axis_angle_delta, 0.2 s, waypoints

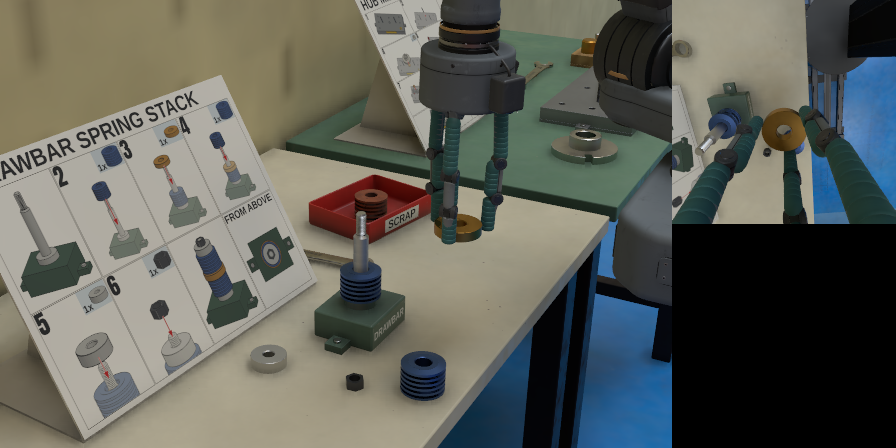R 327 179 164, 0 1 -100, -80 -59 -1, 52. Camera -71 1151 631, 45 -79 -41, -87 -50 0

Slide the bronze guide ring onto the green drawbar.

position: 3.1 0.6 3.0; rotation: -0.93 0.35 -0.09 0.3; gripper: 4.3
